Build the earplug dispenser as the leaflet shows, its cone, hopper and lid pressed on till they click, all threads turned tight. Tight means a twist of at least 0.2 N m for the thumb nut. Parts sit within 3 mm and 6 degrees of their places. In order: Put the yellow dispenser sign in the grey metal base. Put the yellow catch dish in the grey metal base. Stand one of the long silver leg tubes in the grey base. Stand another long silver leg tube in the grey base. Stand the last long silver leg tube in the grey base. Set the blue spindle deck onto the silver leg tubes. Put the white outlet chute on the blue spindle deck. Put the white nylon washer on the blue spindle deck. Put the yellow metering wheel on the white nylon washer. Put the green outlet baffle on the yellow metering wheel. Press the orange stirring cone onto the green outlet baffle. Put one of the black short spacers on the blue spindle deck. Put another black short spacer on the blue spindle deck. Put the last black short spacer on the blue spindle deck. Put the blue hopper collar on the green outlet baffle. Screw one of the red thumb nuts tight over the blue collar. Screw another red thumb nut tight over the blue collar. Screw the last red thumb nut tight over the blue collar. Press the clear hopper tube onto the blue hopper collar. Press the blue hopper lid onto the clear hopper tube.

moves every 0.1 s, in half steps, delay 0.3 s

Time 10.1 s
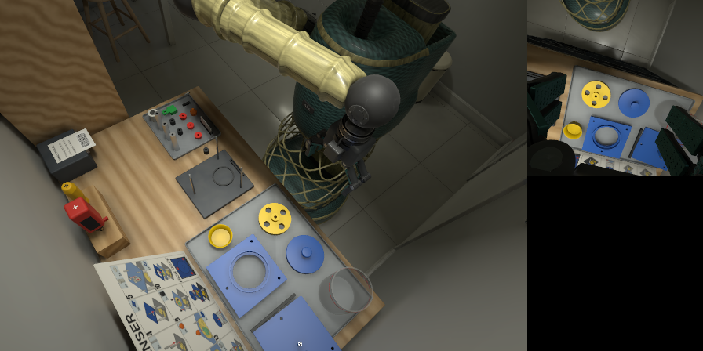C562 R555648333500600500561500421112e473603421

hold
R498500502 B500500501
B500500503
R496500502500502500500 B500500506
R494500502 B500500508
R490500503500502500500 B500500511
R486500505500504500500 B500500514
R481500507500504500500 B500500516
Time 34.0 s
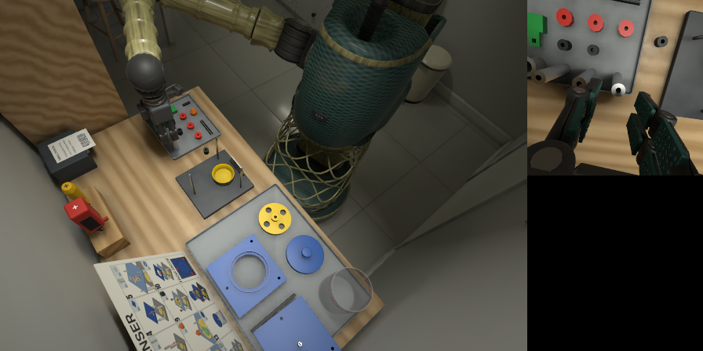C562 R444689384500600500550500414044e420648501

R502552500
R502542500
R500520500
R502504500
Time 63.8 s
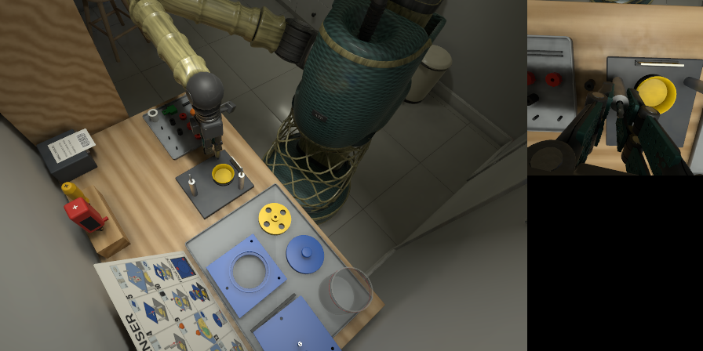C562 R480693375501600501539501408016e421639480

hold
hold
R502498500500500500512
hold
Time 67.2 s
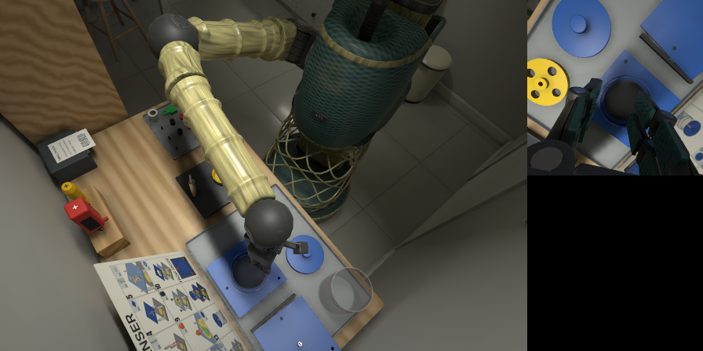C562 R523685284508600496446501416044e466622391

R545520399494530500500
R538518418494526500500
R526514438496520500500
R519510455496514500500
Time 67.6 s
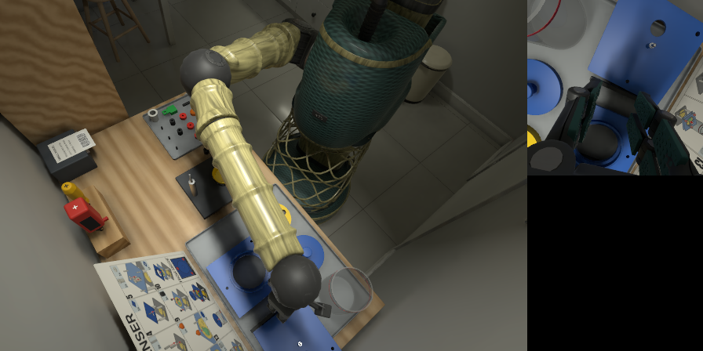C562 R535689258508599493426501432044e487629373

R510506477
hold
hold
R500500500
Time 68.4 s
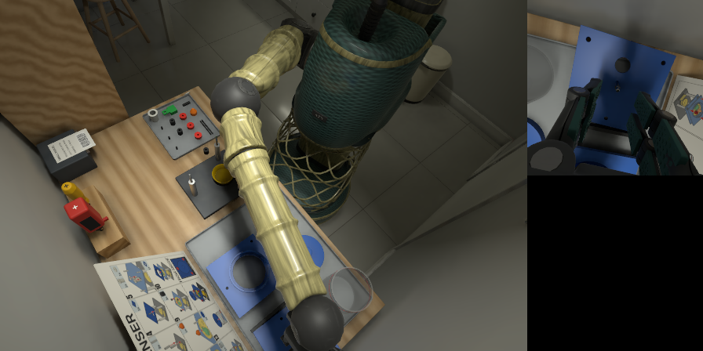C562 R540692246507599489418500443044e497633366

hold
hold
R502518498500500500480
R502536498
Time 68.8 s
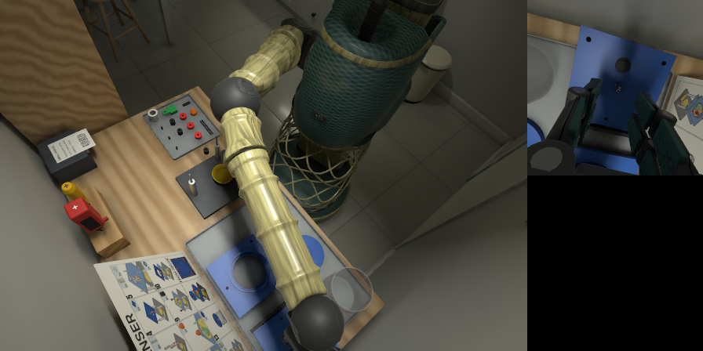C562 R540693246507599489418500443044e497633366

R500550498
R500554498
R500548498
R500536498
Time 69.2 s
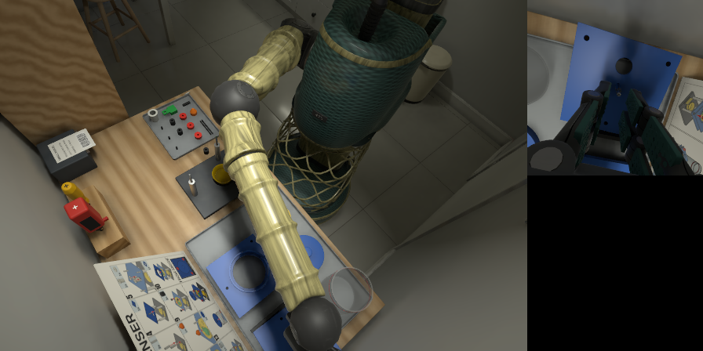C562 R541699246507599489418500443024e496636366

R500522498
R502512500
hold
hold
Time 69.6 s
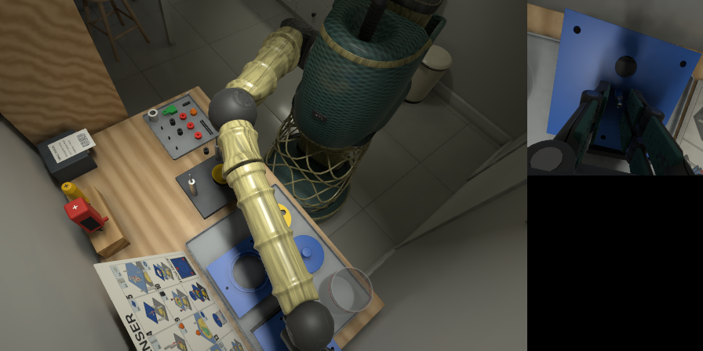C562 R541708245508599489418500443024e496640365

R500498500500500500476
hold
hold
hold
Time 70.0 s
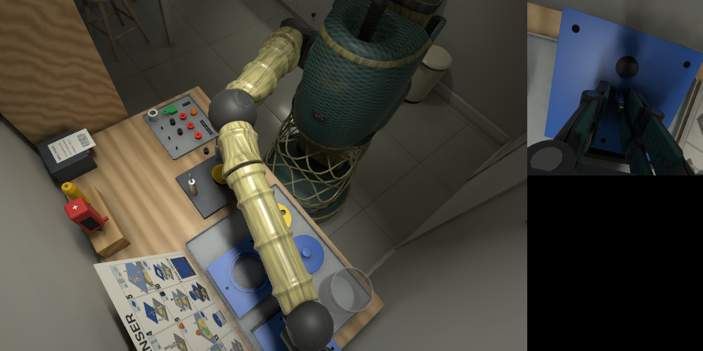C562 R541708245508599489418500443022e496641365

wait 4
R500498502
hold
hold
R500476500
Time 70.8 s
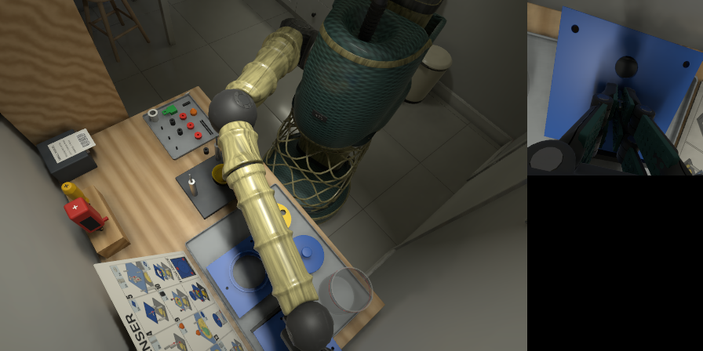C562 R541708245508599489418500443007e496640365

R498450502
R493424516500494502500
R484408531500488502500
R473398546502480500500e465442540
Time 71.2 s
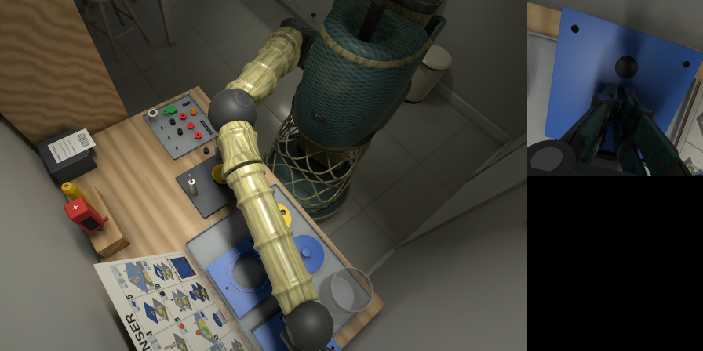C562 R541705245508599489418500443007e496638365

R464402562504474500500e452444549
R454414579504466500500e436448562
R447428593504460502500
R443444600504458502500
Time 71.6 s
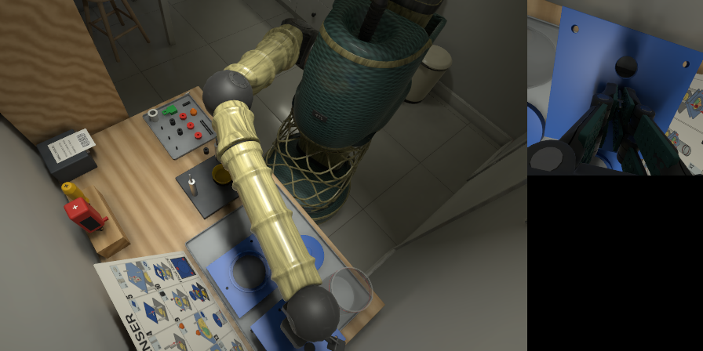C562 R536685253507599490425499434007e489626373

R443458600504456502500
R443472598504456502500
R443482598504458502500
R443488600504458502500
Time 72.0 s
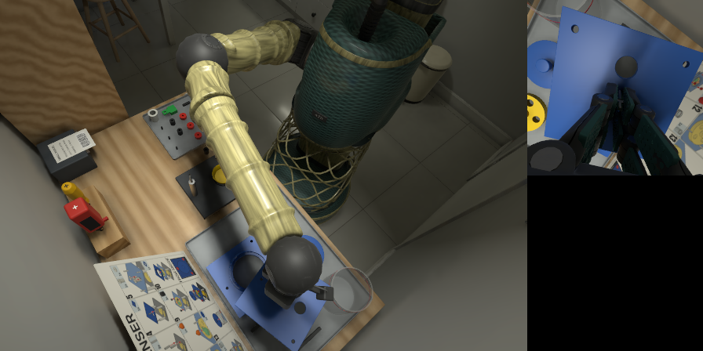C562 R525671273508600494448498415007e471618390

R445492598502456502500
R445498598502456502500
R443504598502458502500
R443506598502458502500
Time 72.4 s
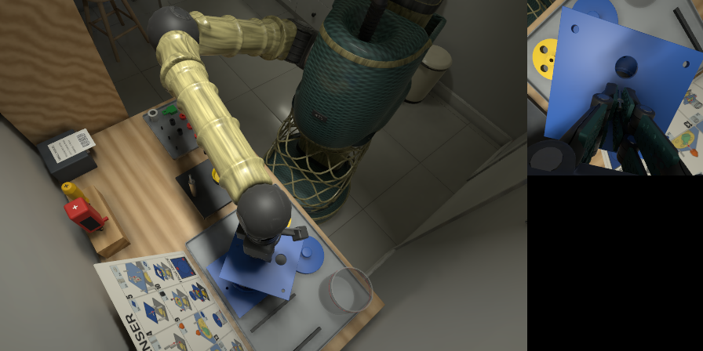C562 R513667295507600497478498402007e454617407

R443506600502458504500
R443508600502458504500
R443510598502458504500
R443512598502456502500
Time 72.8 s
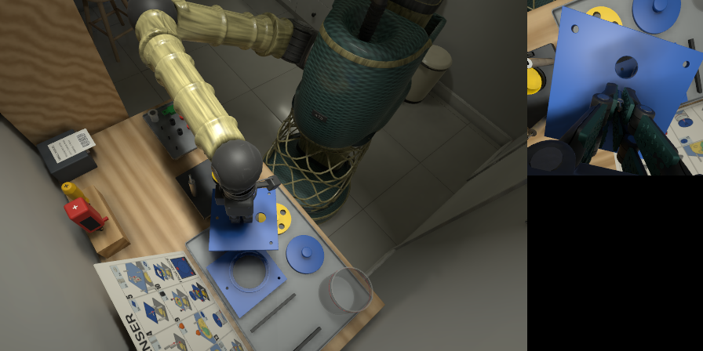C562 R501668316505600499510498401007e440621426

R445512596502458502500
R452512585500464502500
R461512569500470502500
R472512552502476502500
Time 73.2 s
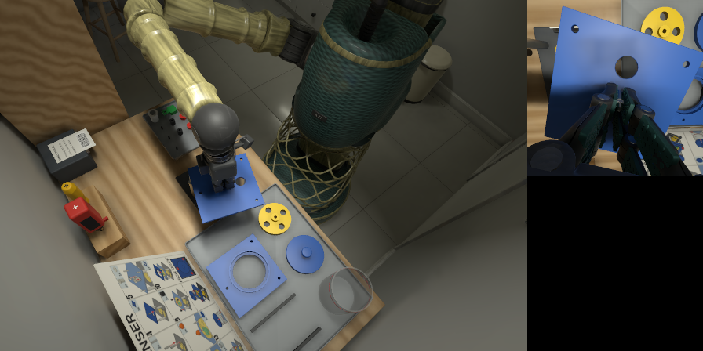C562 R488670338503600499542498409007e430626447

R482510535502484502500
R489508517502492500500
R496506506
hold
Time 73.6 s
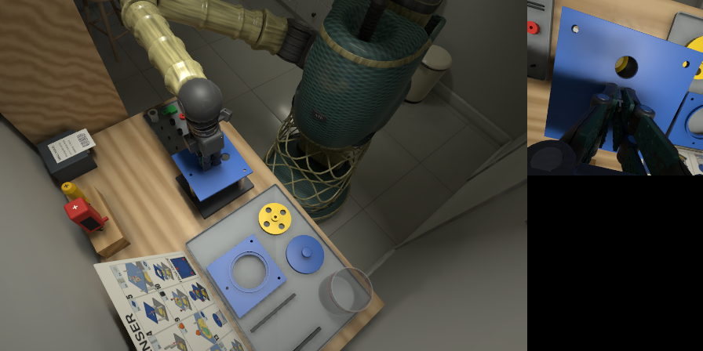C562 R480673352501600499559499420007e425630459

hold
hold
R502500500
R502504500
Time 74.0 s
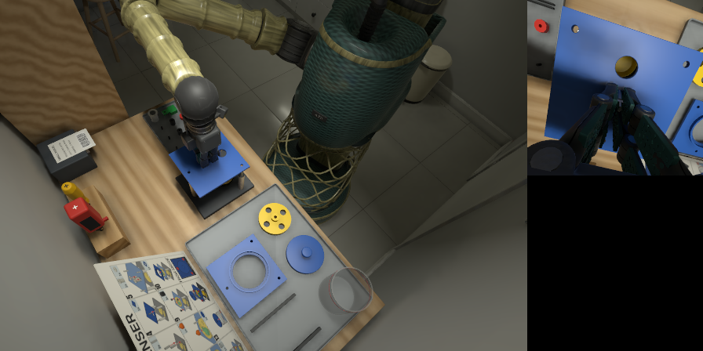C562 R479674353501600500561499421007e425631460

R502506500
R500508500
R500510500
R502510500
R502510500
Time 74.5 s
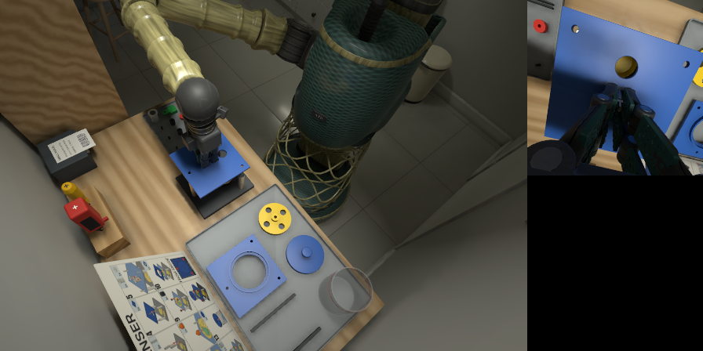C562 R479675353501600500561499421007e425632460

R502510500
R502508500e496512498
R502508500
R500506500500500500500
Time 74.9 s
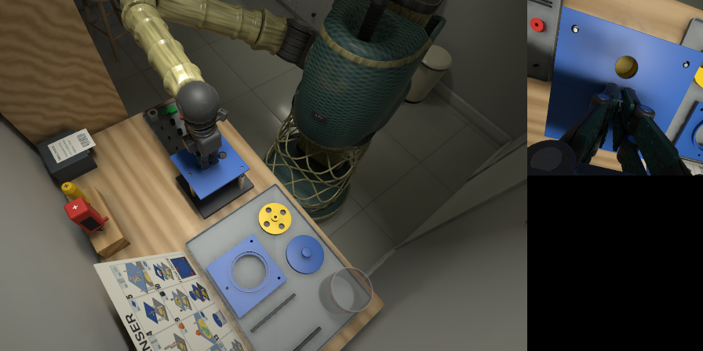C562 R479678353501600500561499421007e424633460

R500504498
hold
R502500498
R504500500
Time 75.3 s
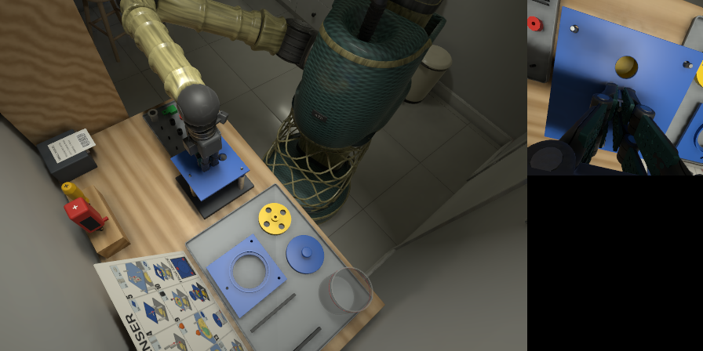C562 R479680353501600500561499421007e424634460

R504500502
R500498502
R500500502
hold
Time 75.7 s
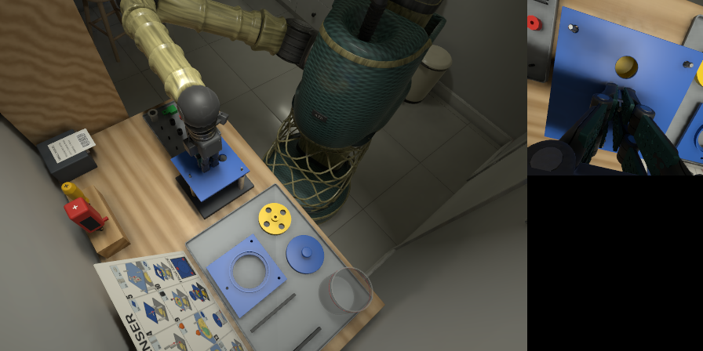C562 R479680353501600500561499421007e424634460

R502502500
R502506500
R502508500
R502510500
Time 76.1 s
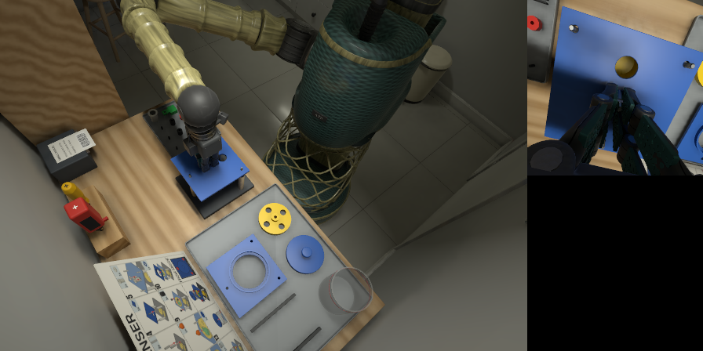C562 R479680353501600500561499421007e424635460

R502510500
R502510500
R502508500
R502508500
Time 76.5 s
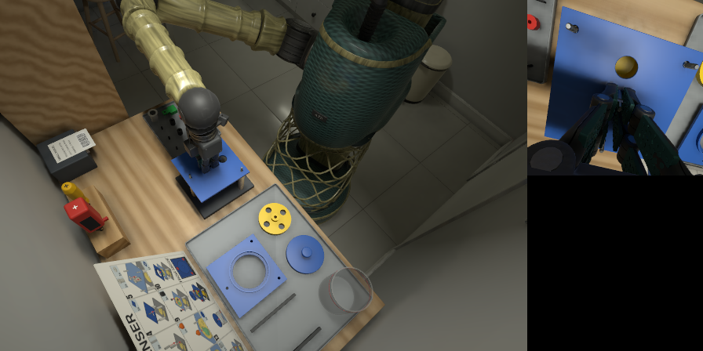C562 R479683353501600500561499421007e423635460

R500510500
R500510500
hold
R502500500
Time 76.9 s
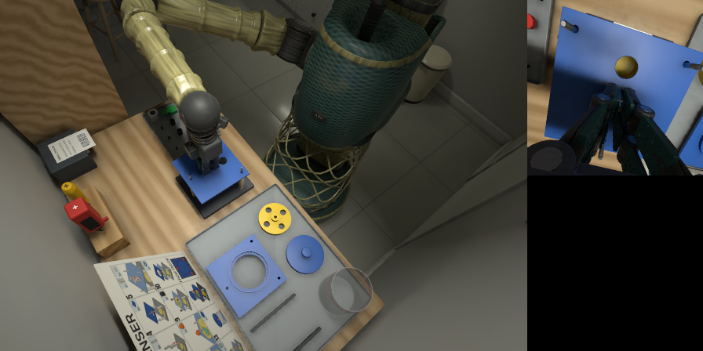C562 R479685353501600500561499421007e423636460

R502498500
hold
R502498500500500500513
hold
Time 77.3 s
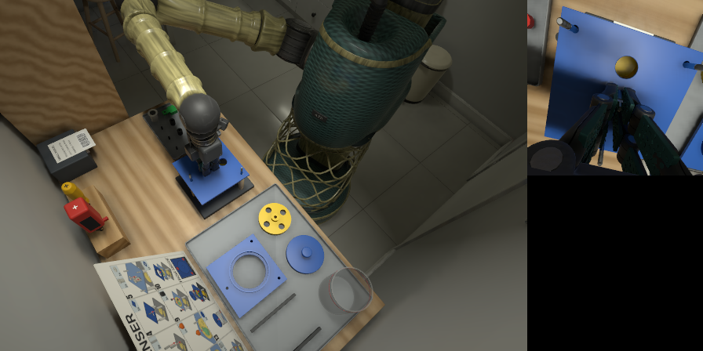C562 R479686353501600500561499421007e423637460

hold
hold
hold
hold
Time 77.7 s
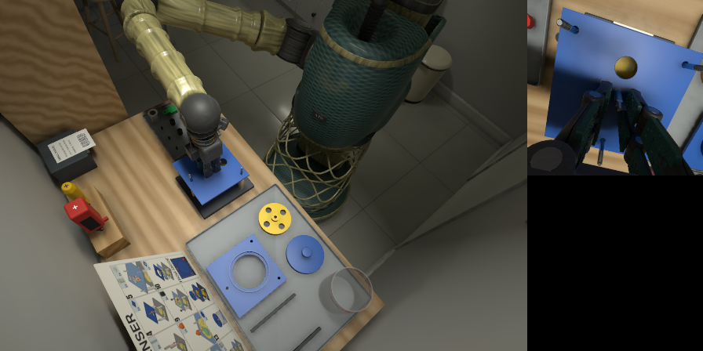C562 R480686353501600500561499421020e423637460

R500480500
R500458500
R502448500
R500450502
R491462509
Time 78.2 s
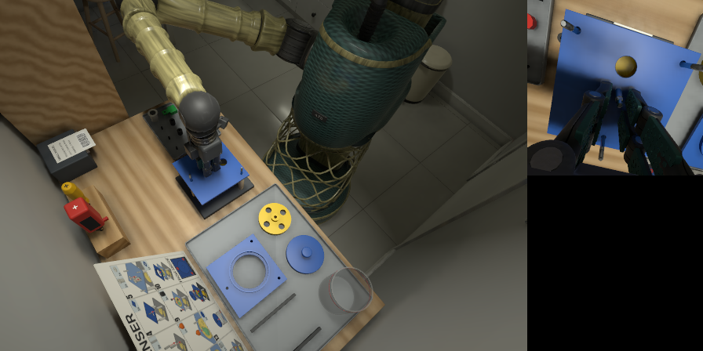C562 R479682353501600500561499421020e424635460

R480478523500500500524
R467494538
R454504551
R443514566e482534579
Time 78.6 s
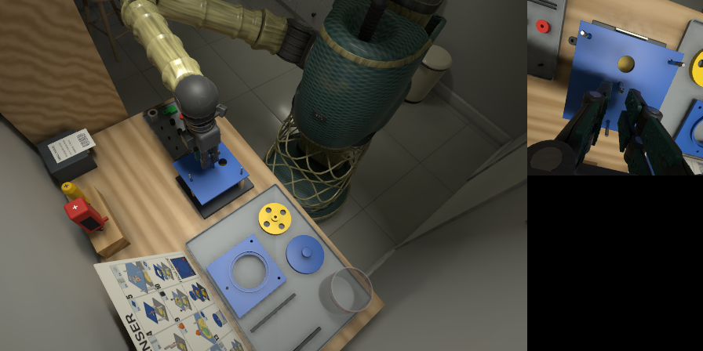C562 R477673356501600500561499421023e424632463

R434522578e484542591
R430528581e487546599
R430534579
R432538579
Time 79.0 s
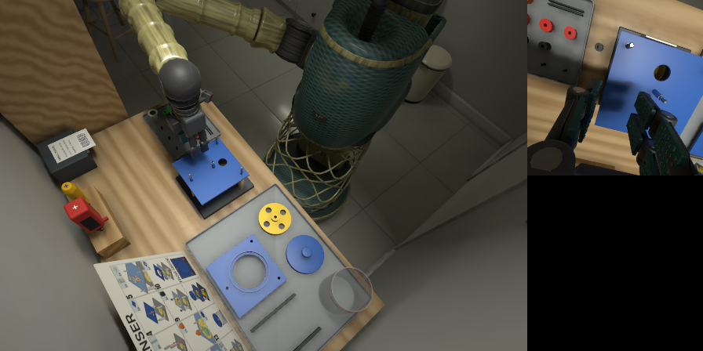C562 R465676370501600499561499421044e421638481

R432538579
R432538581502502502500
R430540581
R430540579
